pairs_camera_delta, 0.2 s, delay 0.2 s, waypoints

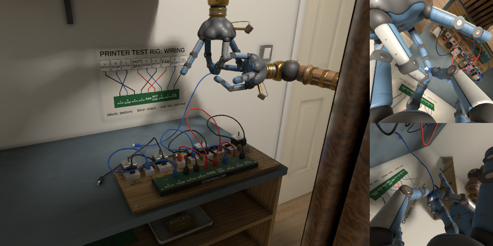R 126 -188 975, -99 5 -14, 1 -93 -37, 24, tips 0 -22 179, 146 0 157, 0 22 179, -146 0 157. L 110 -196 964, -1 93 37, 46 33 -82, 5, tips 0 12 178, 116 0 177, 0 -13 178, -129 0 171. Base. Camera 451, 1 -93 -37

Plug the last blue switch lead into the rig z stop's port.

R: position x=+1 y=+0 z=+1 rotation rx=+0.2 ry=+0.0 rz=+0.4 grip=-11 thumb thumb_x=+0 thumb_y=+7 thumb_z=+0 index index_x=+0 index_y=+0 index_z=+0 middle middle_x=+0 middle_y=-5 middle_z=+0 ring ring_x=+0 ring_y=+0 ring_z=+0 | L: position x=+0 y=+0 z=+0 rotation rx=+0.1 ry=-0.1 rz=+0.1 grip=-5 thumb thumb_x=+0 thumb_y=-16 thumb_z=-11 index index_x=+0 index_y=+0 index_z=+0 middle middle_x=-1 middle_y=+25 middle_z=-17 ring ring_x=-1 ring_y=+0 ring_z=-1 | base forward=+0 left=+0 turn_left=+0.0
